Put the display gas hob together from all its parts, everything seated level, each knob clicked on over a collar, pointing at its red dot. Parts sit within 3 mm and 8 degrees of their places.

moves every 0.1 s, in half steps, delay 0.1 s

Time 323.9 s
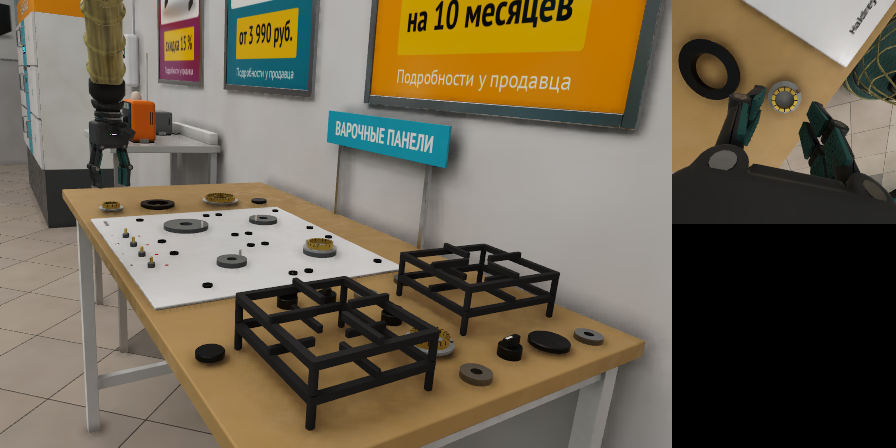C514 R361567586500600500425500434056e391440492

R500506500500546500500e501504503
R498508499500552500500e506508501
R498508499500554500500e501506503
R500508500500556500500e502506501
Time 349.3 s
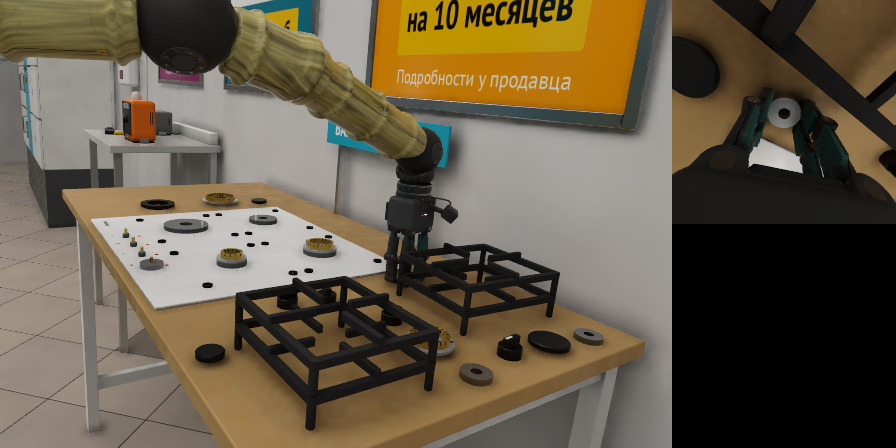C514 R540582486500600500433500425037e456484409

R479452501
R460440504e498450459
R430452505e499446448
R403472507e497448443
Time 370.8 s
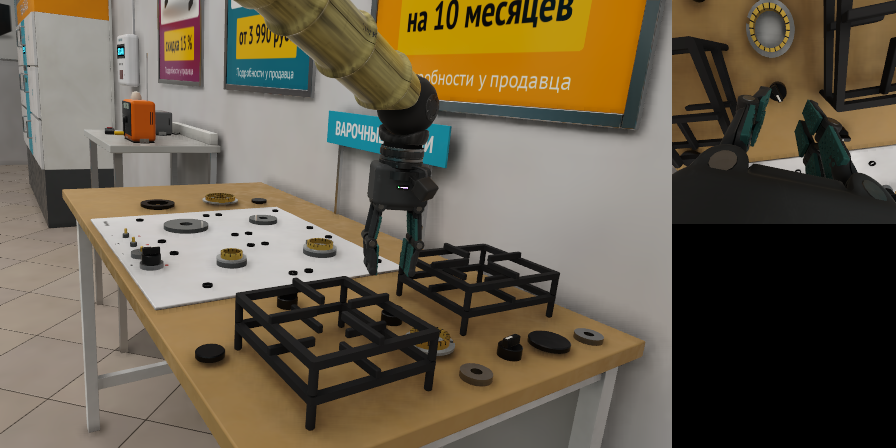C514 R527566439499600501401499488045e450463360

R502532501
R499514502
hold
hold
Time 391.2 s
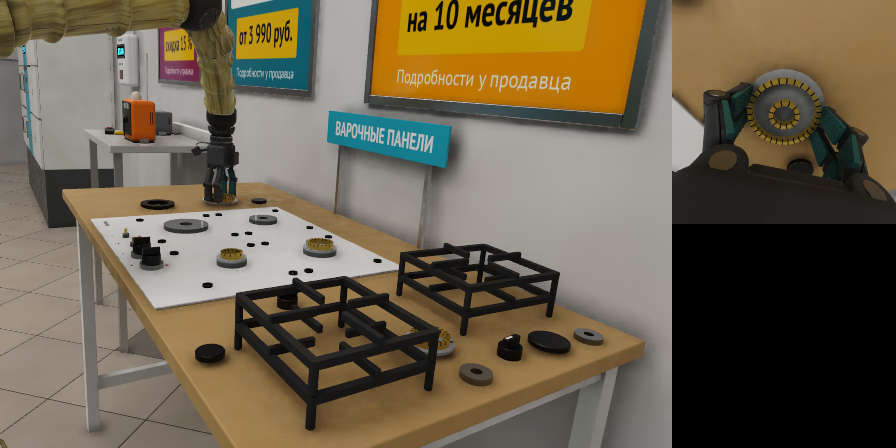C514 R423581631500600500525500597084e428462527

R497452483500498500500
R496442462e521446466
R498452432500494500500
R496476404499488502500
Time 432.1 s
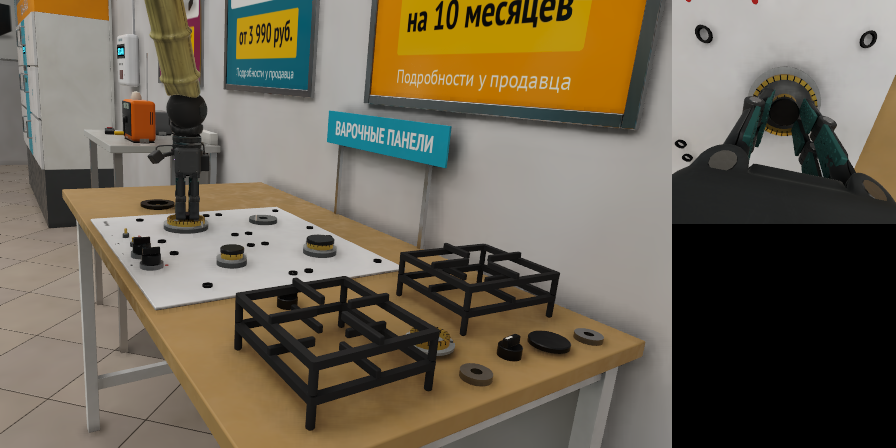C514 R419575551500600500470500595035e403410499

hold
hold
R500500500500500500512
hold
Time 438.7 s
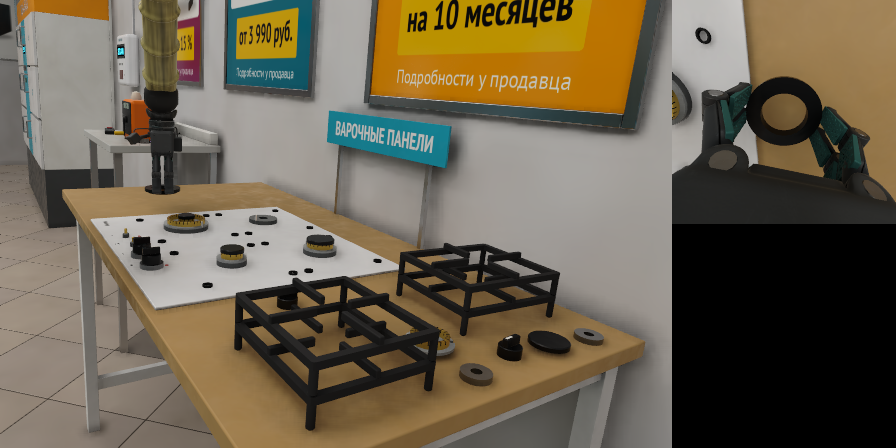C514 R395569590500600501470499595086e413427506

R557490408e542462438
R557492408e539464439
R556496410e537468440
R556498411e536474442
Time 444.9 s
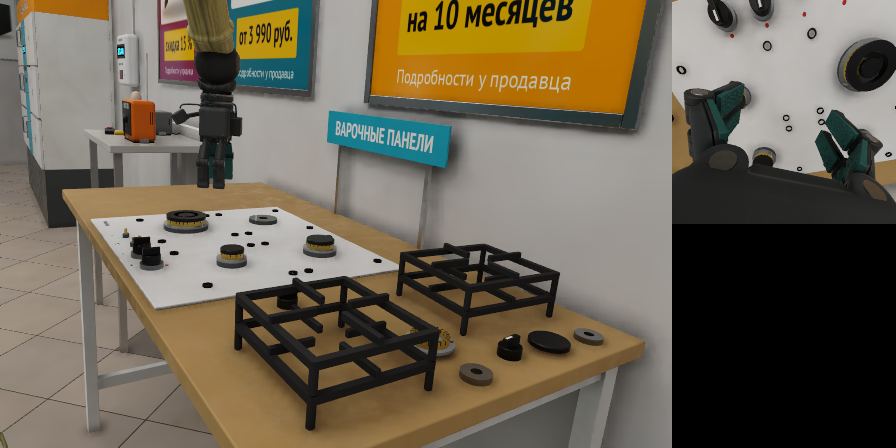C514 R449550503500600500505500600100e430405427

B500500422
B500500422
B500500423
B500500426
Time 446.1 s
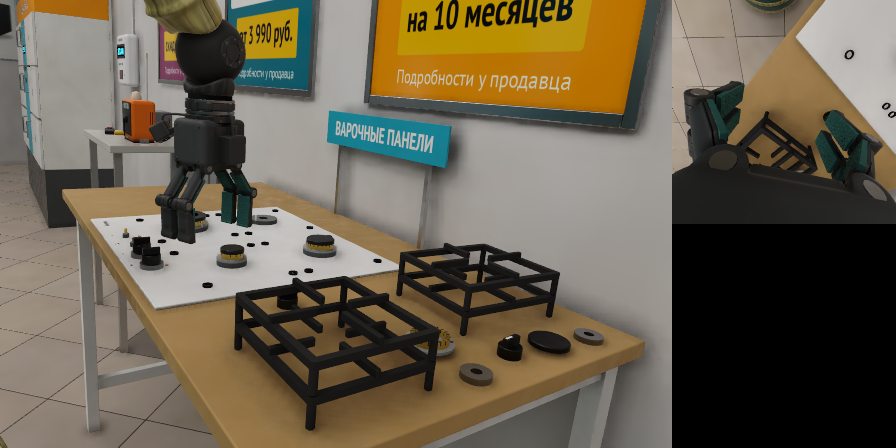C514 R460550423500600500553500585100e404405362

R501500503498498499500 B507500499
R501500503 B520500501
B534500500
B544500500
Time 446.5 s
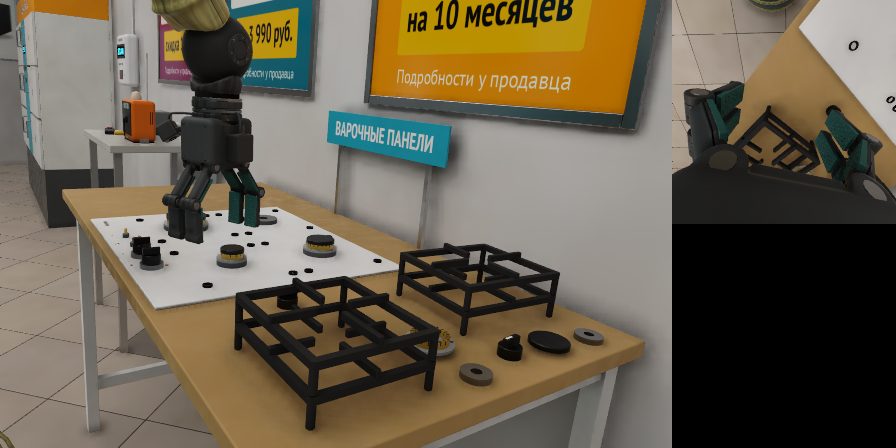C514 R467549422501600500552500586100e412404361

B550500500
B551500500
B546500500
B536500501
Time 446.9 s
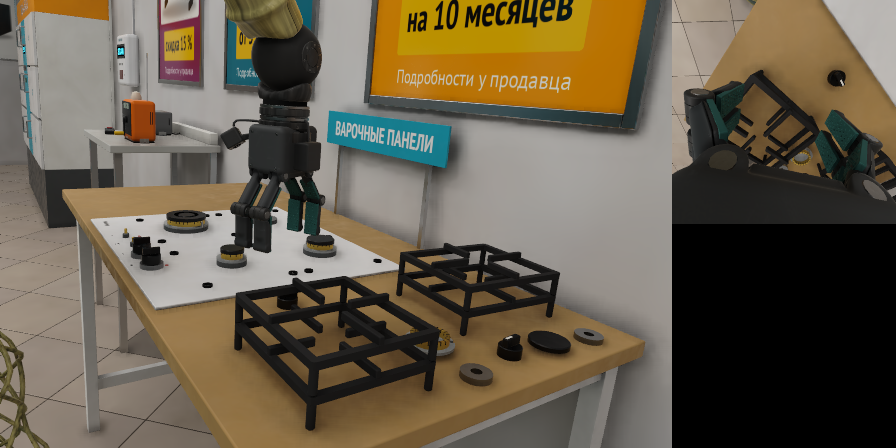C514 R489550420500600500552500585100e433404359

B523500500
B509500502
B502500510
B500500523
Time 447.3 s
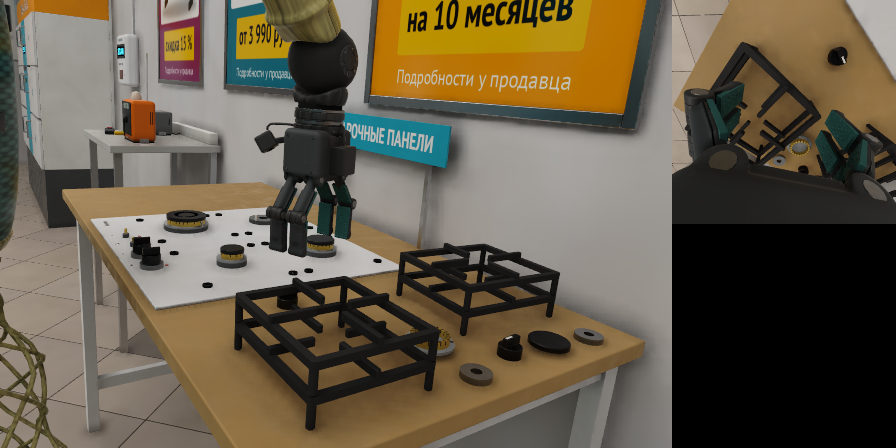C514 R495549421500600500551500586100e440404359

R503502504 B499500536
B499500549
R500498504 B500500559
R498498504500500500500 B500500566
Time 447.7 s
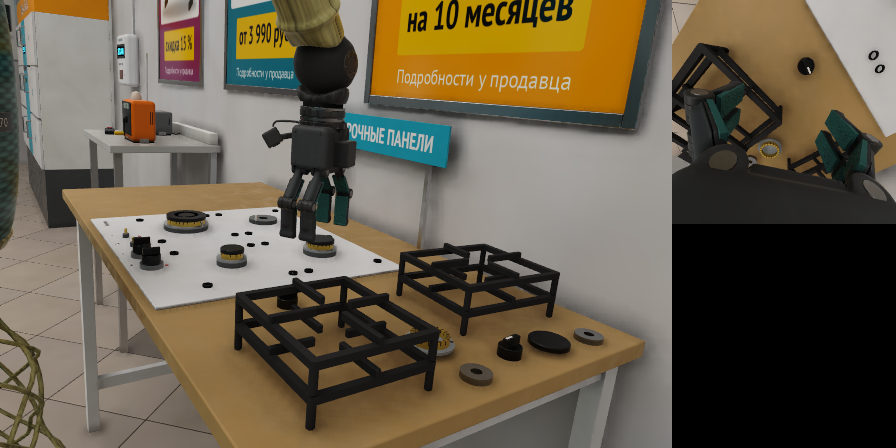C514 R496549449500600500536500593100e450404376

B500500571
R499500502 B500500572
B500500570
B500500566
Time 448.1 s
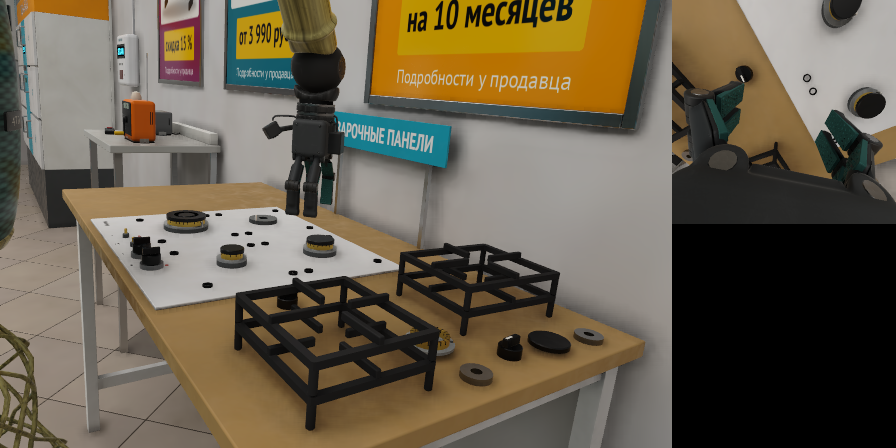C514 R491550480500600500517500598100e461404403

B500500559
R501500498 B500500549
B500500537
B500500523
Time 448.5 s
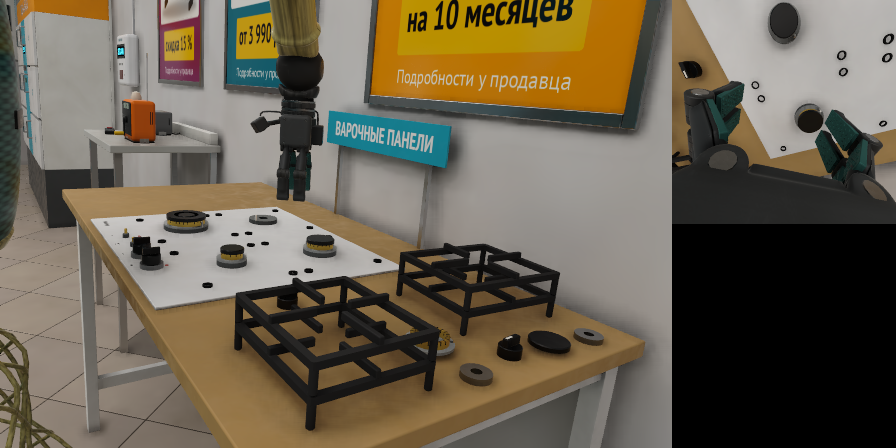C514 R482550504500600500502500600100e465404423

R500500496 B500500510
hold
hold
R500498500
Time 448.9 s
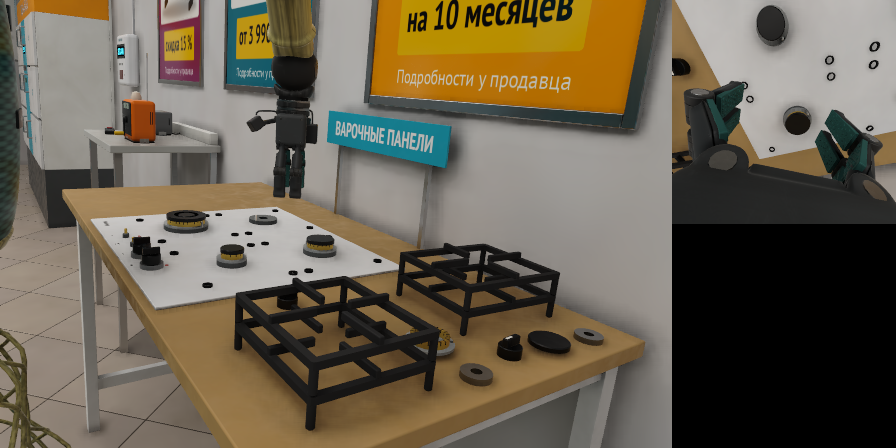C514 R481550506500600500500500600100e465404425

hold
hold
hold
R507500490
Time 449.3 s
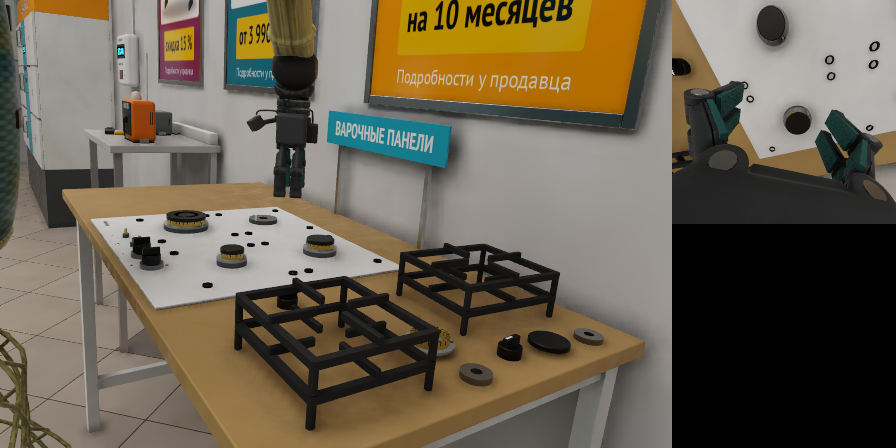C514 R481550506500600500500500600100e465404424

R516500477500496500495
R529498456500484500500
R540498437500470500492e529514425
R546498431500456500500e537524409
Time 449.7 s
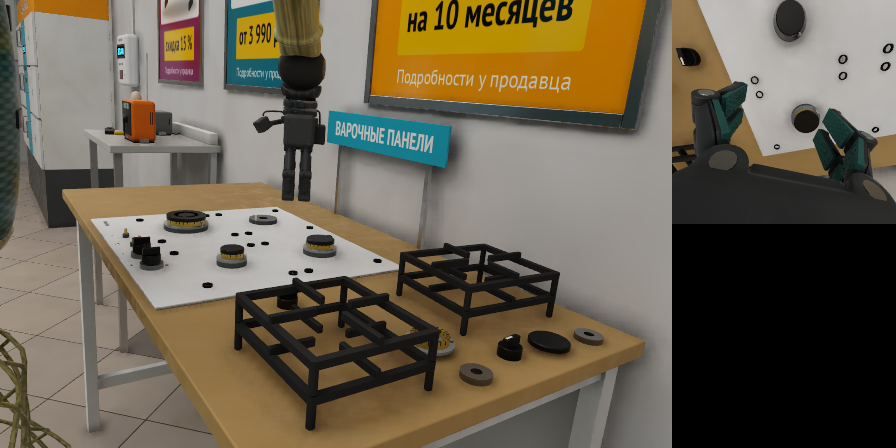C514 R487549497500600500488500599091e469406414

R545500433500444500500e538528407
R541498436498438499497e532530409
R539498439498438499494
R539498439500440500500
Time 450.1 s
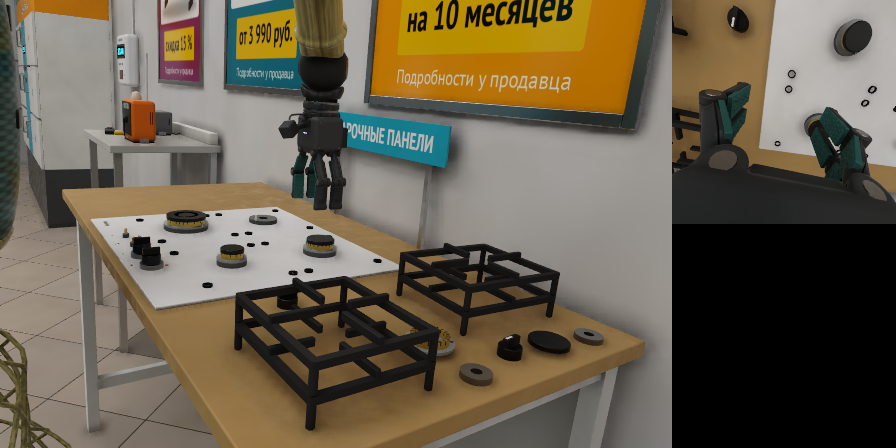C514 R497549482500600500445500584085e476412393

R539500439500440500497
R539500439498438499500e517538417
R540498442498438499497e514540418
R541498440498438499500e508536421
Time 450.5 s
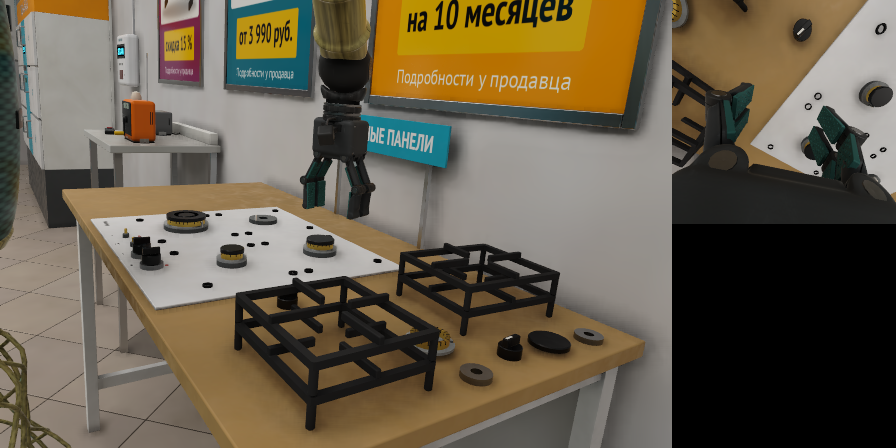C514 R506549469500600500413500550079e480421374

R539498439500438500497e504534426
R539498439500440500500e501534427
R539500439498440499500e501536431
R539500439498438499497
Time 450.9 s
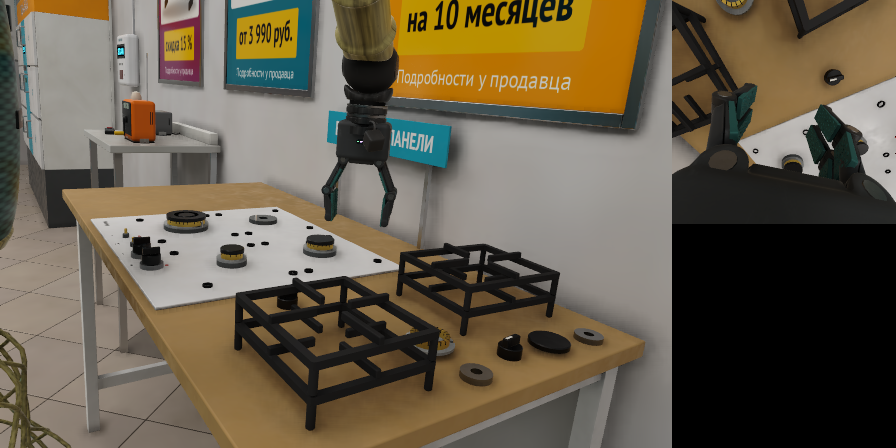C514 R515549455500600500400500505076e480429358

R540500442500438500494
R540500442500438500500
R539502439498438499500e493536443
R538506441499438497500e492538445
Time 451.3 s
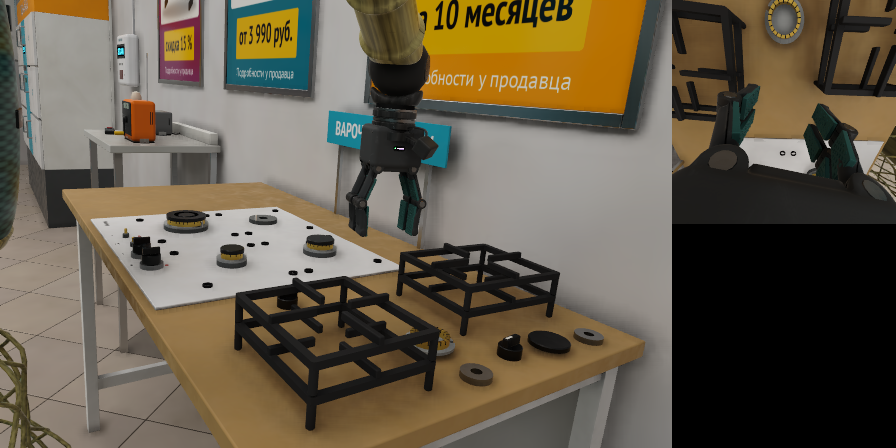C514 R524549442500600500409500458070e479437344

R538512441501438498500e492538449
R538518441498438499500e495538457
R538526443498438499500
R538540447500440500500
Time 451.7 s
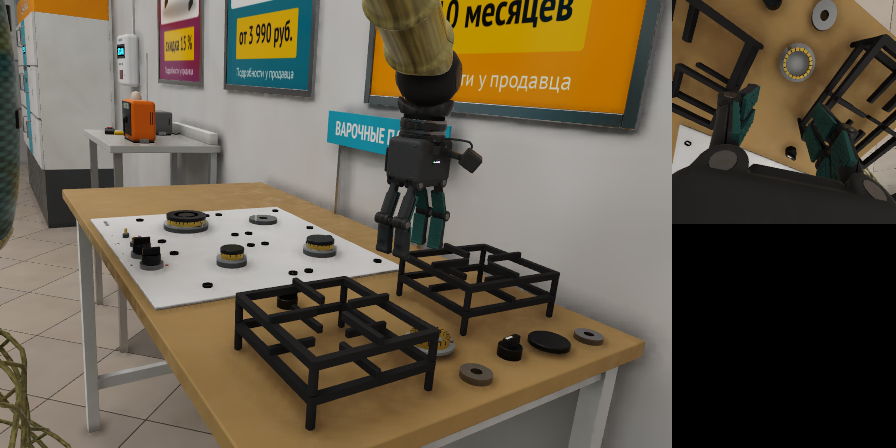C514 R533553428500600500438500421070e478445334

R535554448500446500500
R527562460498462499500
R516562477499478497500e511534496
R507548490
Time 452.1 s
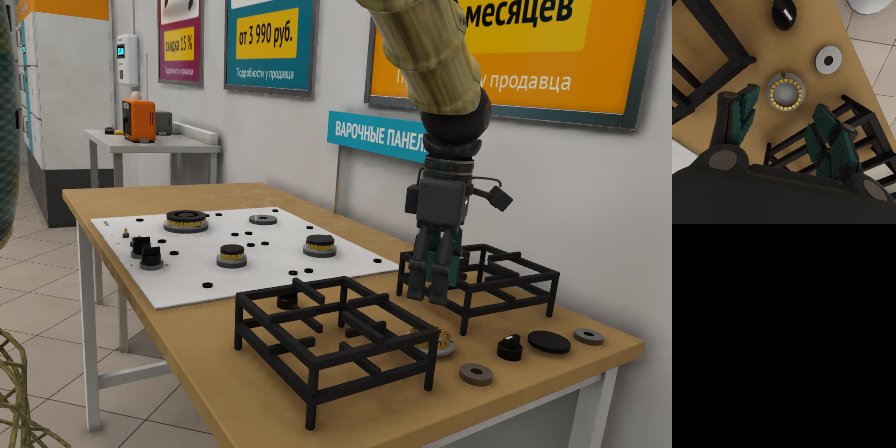C514 R539566420500600500465500406070e479453331

R499530497500498500500
R497512501
hold
hold
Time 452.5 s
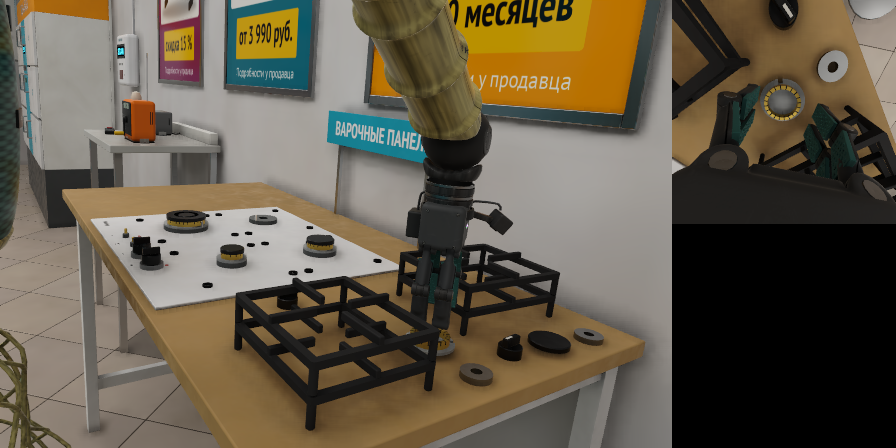C514 R539570419500600500466500406070e480455332

hold
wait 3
R498498504
hold
hold
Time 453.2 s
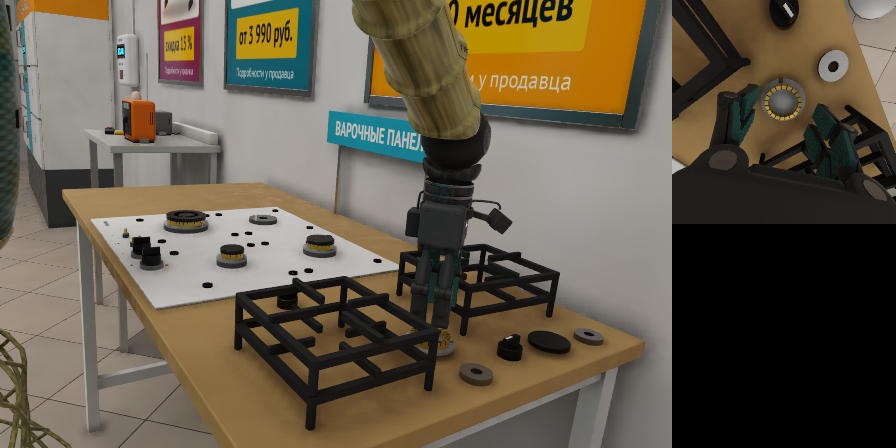C514 R539570419500600500466500406070e480455332

hold
R501510503
R500524504
R498534504
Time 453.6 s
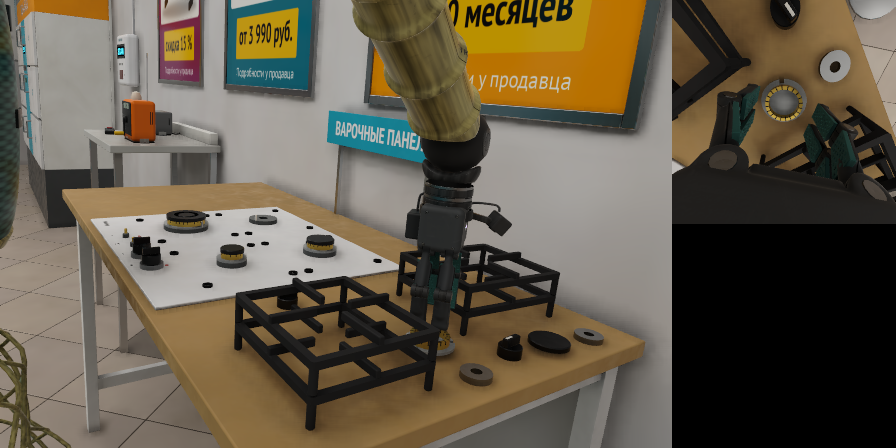C514 R539573420500600500466500406070e481456333

R498538504
R499530502e508516506
R501518503
R500508500
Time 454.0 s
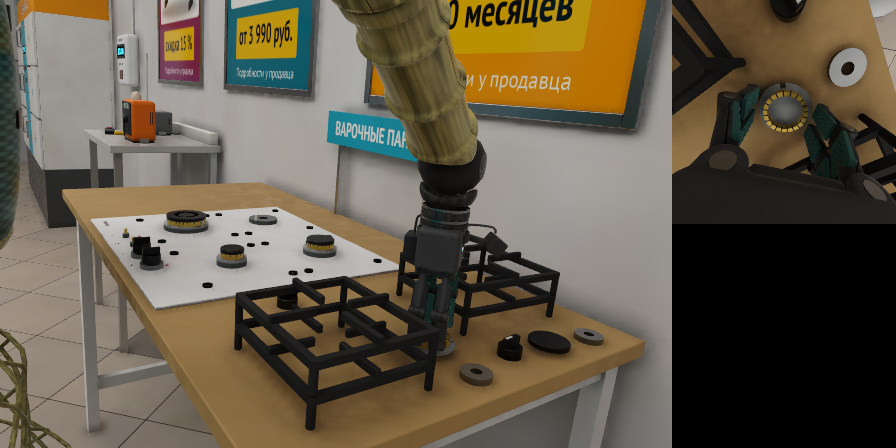C514 R539580420500600500466500406070e483458335

hold
hold
R499498502500500500460
R499498502500500500460
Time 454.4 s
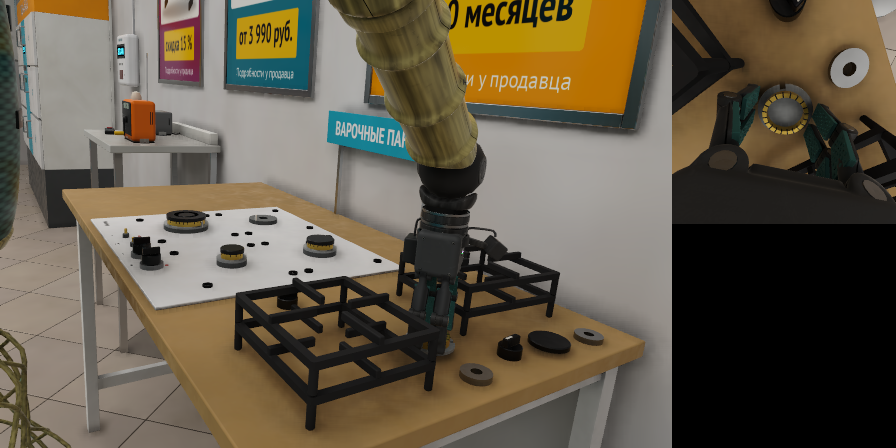C514 R539580420500600500466500406056e483458335

R497500501500500500460
R497500501500500500490
R500500500500500500490
R500500500500500500490
hold
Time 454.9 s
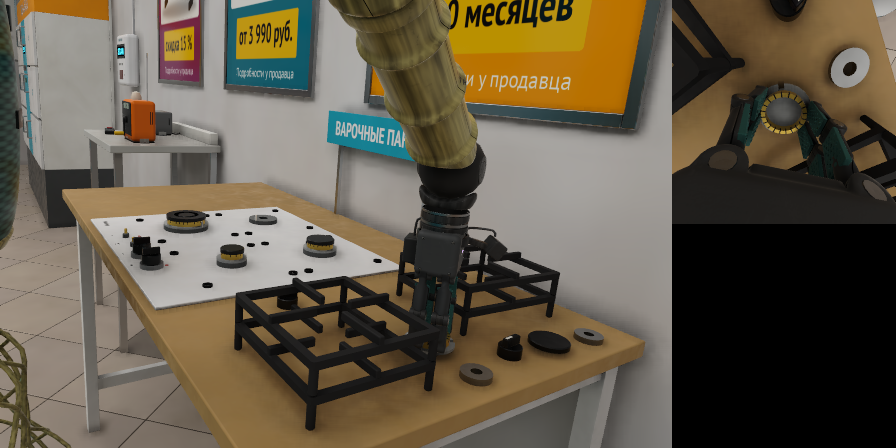C514 R539580420500600500466500406053e483458335

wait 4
R499486502
R498472504
R491452518
R482442536500504500500e495474506
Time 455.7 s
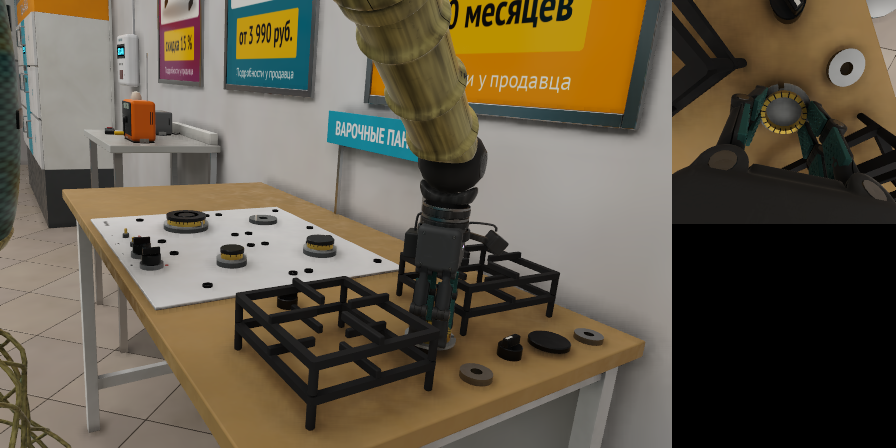C514 R539576420500600500466500406053e482456334

R468452564498510499500e506472528
R457474586498518499500e518470554
R454486596500526500500e522470567
R455492594502532501500e521474569
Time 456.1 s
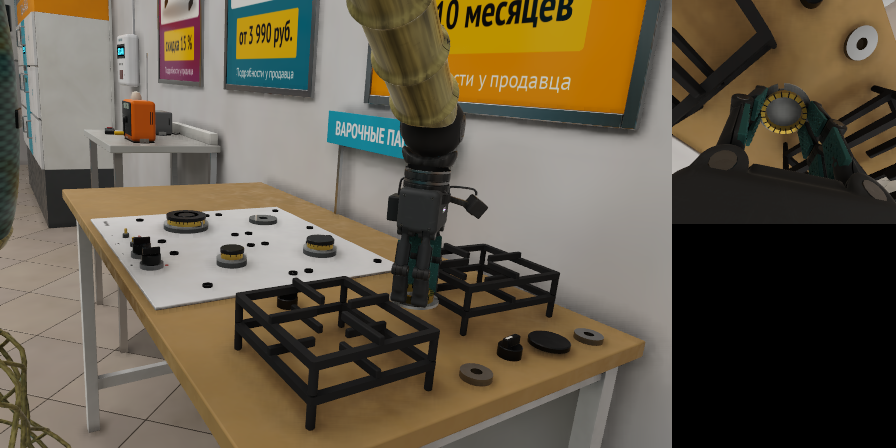C514 R531567436500600499456500410053e485449345

R456494588502536501500e521478571
R455496585500536500500e518478572
R457496586500536500500e516478575
R460498585502536501500e513480576
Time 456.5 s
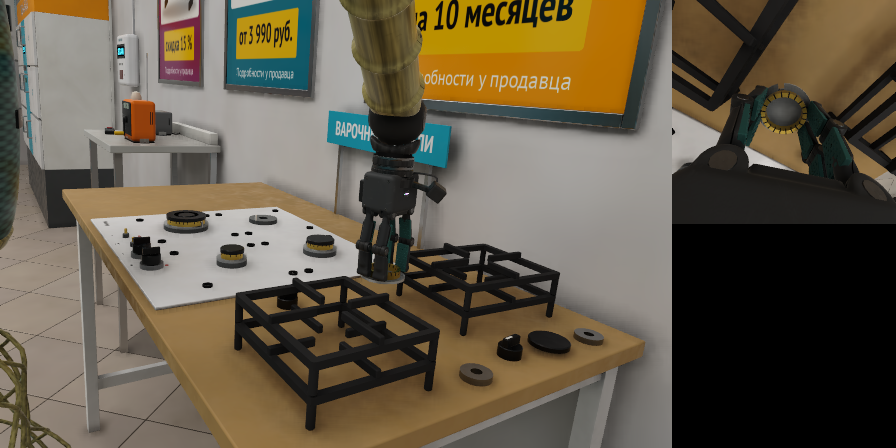C514 R521566457500600499431500428053e489444361

R458498584502536501500e512482575
R459498582500538500500e510482579
R459498582500538500500e506482581
R458498584502536501500e504484582
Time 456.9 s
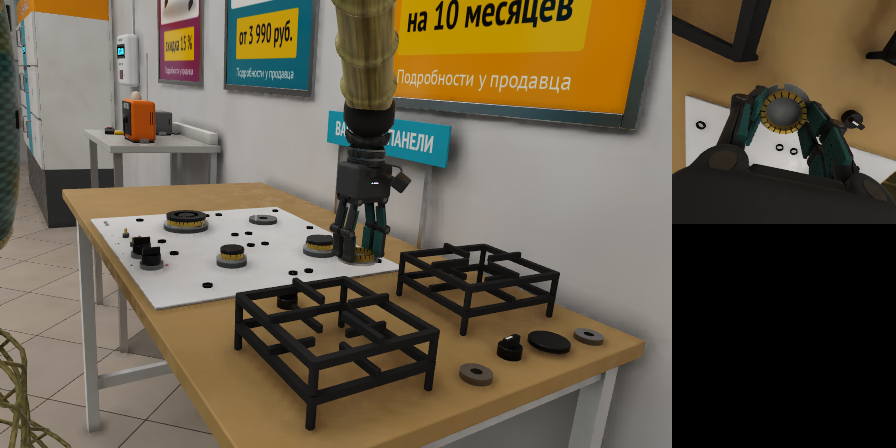C514 R512566476500600499413500450053e491440379

R458498584502536501500e501484583
R458498584500536500500e497484586
R458498584500536500500e495486587
R460498585501538498500e491486585
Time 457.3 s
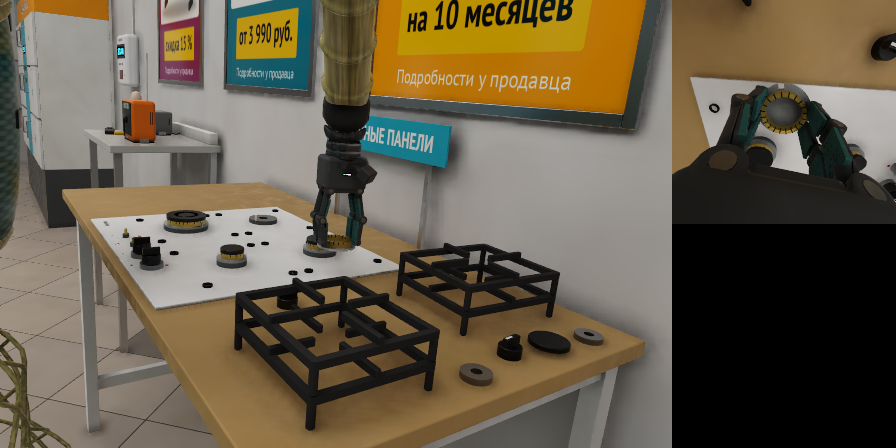C514 R503566492500600499404500473053e490436399

R461496583501538498500e489488584
R459498582500536500500e485490584
R458498584502536501500e482492585
R458498584502536501500e479494586
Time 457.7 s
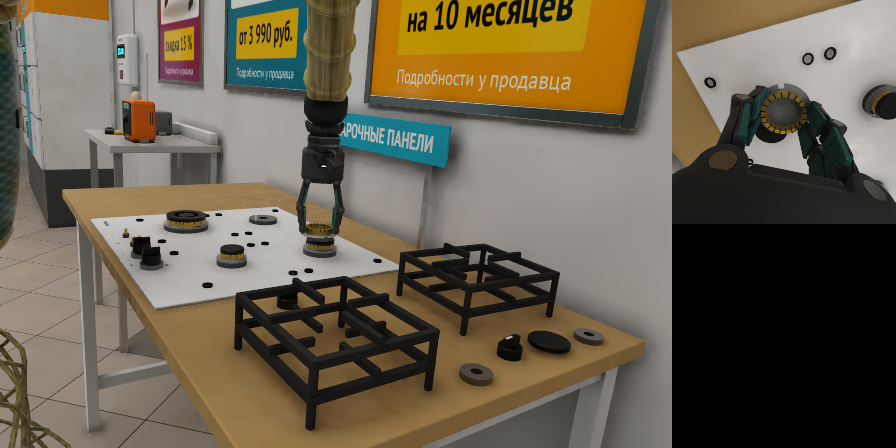C514 R494566510500600499400500501053e487434418

R459496582500536500500e476492584
R459498582500536500500e474496583
R458498584503536499500e470498581
R458498584503538499500e469500580
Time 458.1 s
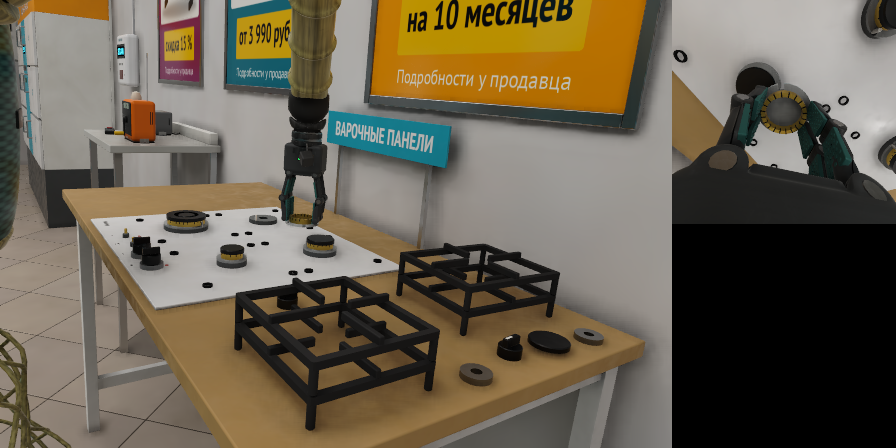C514 R484565531500600500405500533053e481433437

R459498582500538500500e467502580
R459498582500536500500e464504580
R458500584500536500500e461506577
R458500584503536499500e459508578
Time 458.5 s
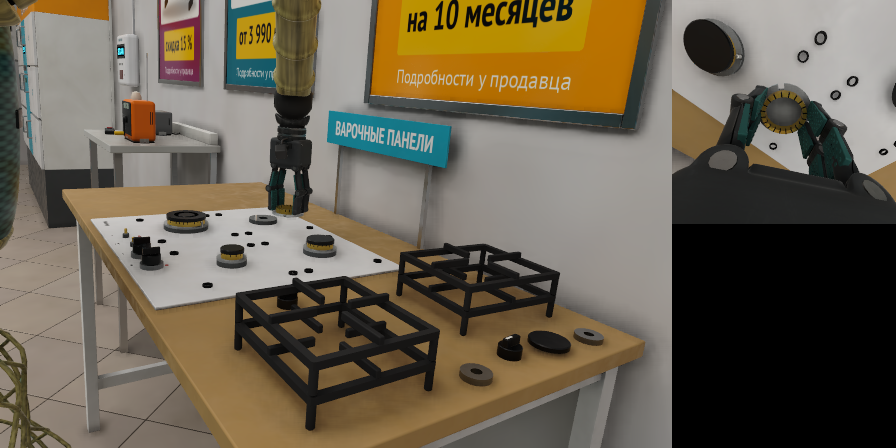C514 R476565547500600499417500555053e473434455

R455502589503534499500e456512579
R454506591502530501500e455520580
R457510586500520500500e460528572
R464512576501512498500e466530559
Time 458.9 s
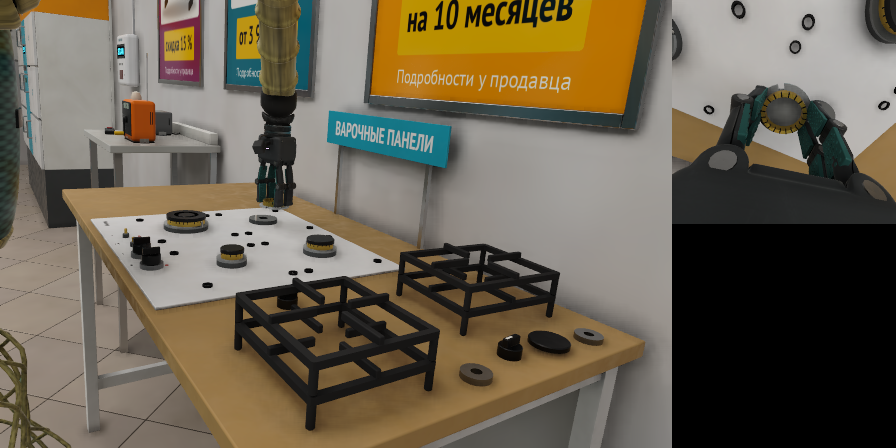C514 R465567569500600499434500575053e463439472

R473516554503506499500
R482516536
R492514521
R495514511500500500500
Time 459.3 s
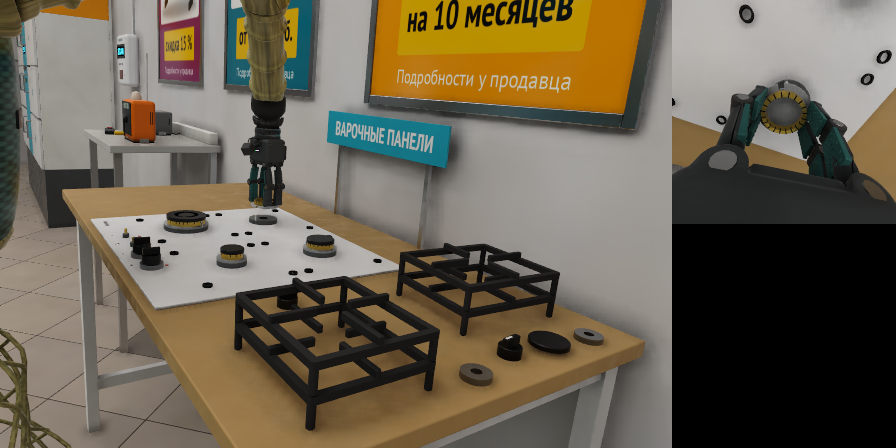C514 R461570578500600500436500577053e459444480

R497512505
R499508502
hold
hold
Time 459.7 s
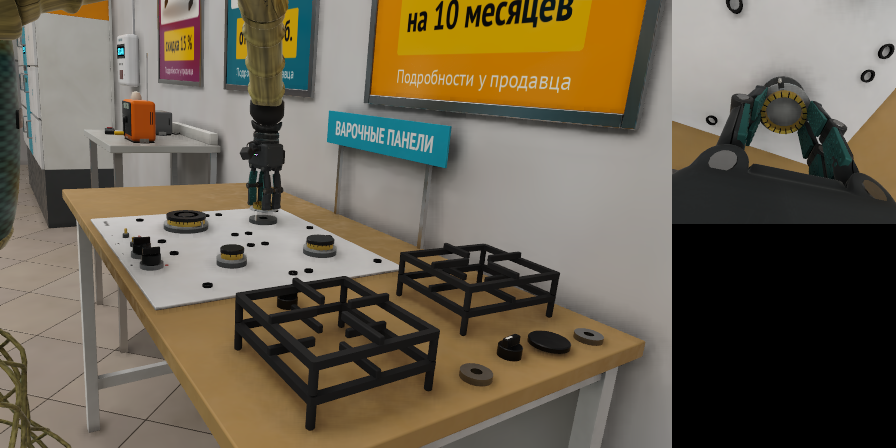C514 R461572579500600500436500577053e459445481

hold
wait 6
R501500498
hold
hold
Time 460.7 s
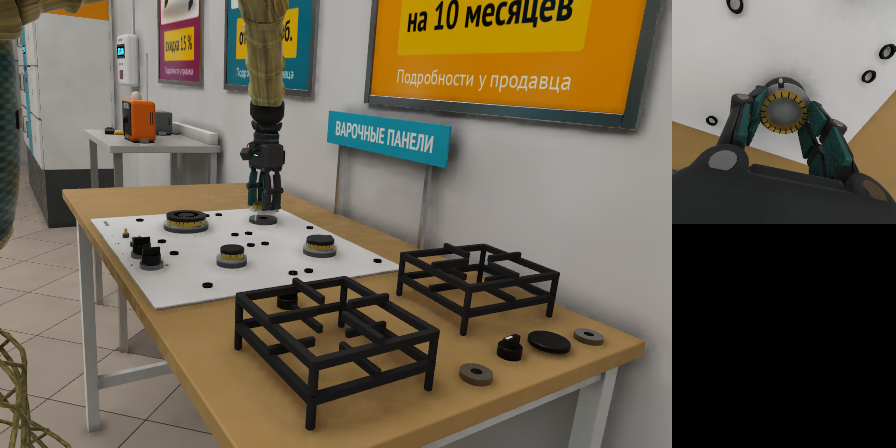C514 R461572579500600500436500577053e459445481

hold
R498500499
R497502496
R500506496
R500508496
R499508497
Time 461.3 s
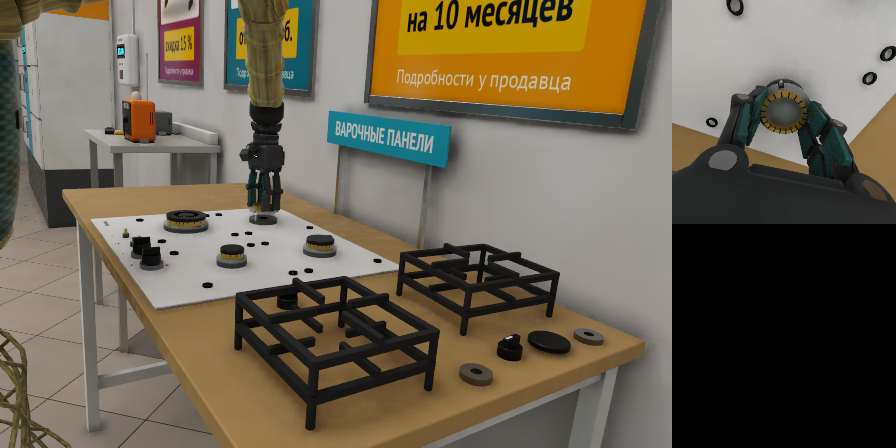C514 R461573578500600500436500577053e459445481

R500508500
R500508500
R500510500
R500510500
